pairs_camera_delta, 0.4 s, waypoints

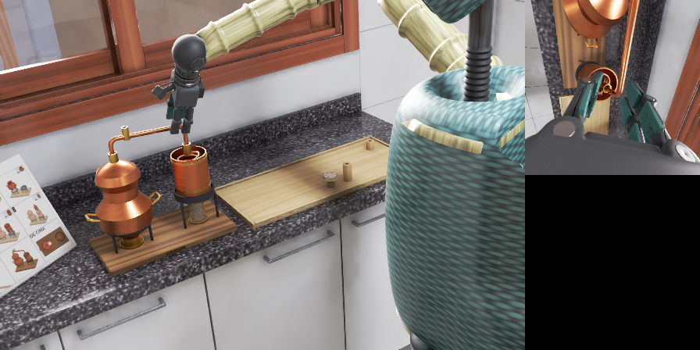R -220 -143 1722, -22 63 75, -27 -77 57, 42. Base. Camera 1896, -9 -89 -45

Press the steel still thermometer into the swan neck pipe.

position x=+130 y=+16 z=+74 rotation rx=-3.4 ry=+15.4 rz=+17.8 grip=+13 | base forward=+0 left=+0 turn_left=+0.0
